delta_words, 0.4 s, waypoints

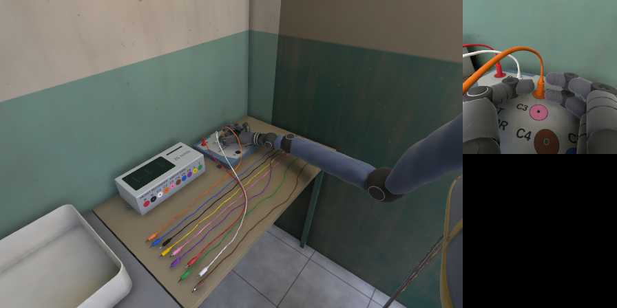R -62 723 1132, -88 13 45, 46 -2 89, 17, tips 0 -20 158, 15 18 160, -15 19 159. Base. Camera 778, -1 60 80, 100 2 0

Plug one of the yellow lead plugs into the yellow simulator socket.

R right 38 up 44 near 16 tipaway 10 cw 2 tipright 8 open 3t500499500i500502500m500501501 B500501500
